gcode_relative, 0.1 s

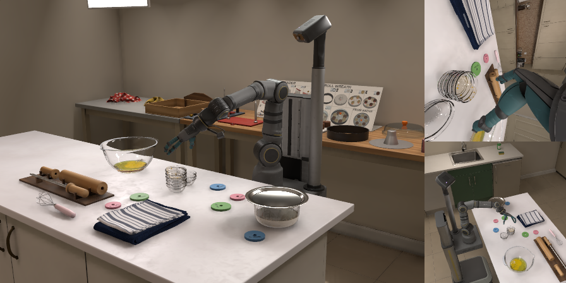R 451 -135 162, -9 -60 -80, 99 -16 1, 81, tips 13 -16 100, 18 91 103, 3 95 102. Base. Camera 1689 1072 614, -74 -63 -24, -64 77 -2

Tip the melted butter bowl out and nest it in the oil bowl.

G91 G1 X-11.8 Y4.2 Z5.7
M100 (thumb) -0.9 0.2 0.0
